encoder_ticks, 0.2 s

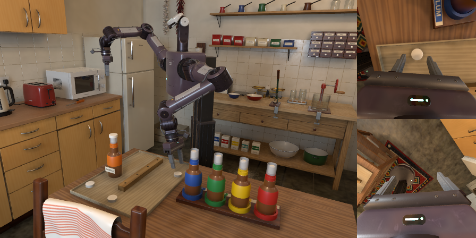R joints -26 142 29 93 -79 45 123, 488 -337 424, 0 0 -100, 0 -100 0, 110. L joints 70 94 -106 121 -71 -24 61, 230 446 69, -15 22 -96, 83 56 0, 57. Torso joints 775. Base. Camera 613 1502 646, -33 -90 -29, -94 33 3
1757,3668,2383,3102,1154,2561,3447,110,2842,3113,843,3422,1240,1770,2739,57,775,0,0,2048

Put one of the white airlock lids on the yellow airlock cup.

1757,3668,2383,3101,1154,2562,3447,110,2840,3102,842,3418,1242,1769,2746,57,775,0,0,2048
